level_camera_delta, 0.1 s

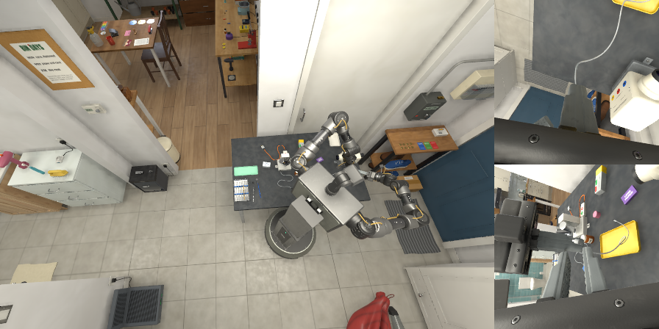R 805 1464 662, -75 39 53, 58 78 24, 18. L 749 1493 690, 34 94 -5, -13 10 99, 0. Base. Camera 1779, -3 89 45, 100 3 0

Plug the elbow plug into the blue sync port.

R504505502523487498500 L500500500500500500501 B500500500
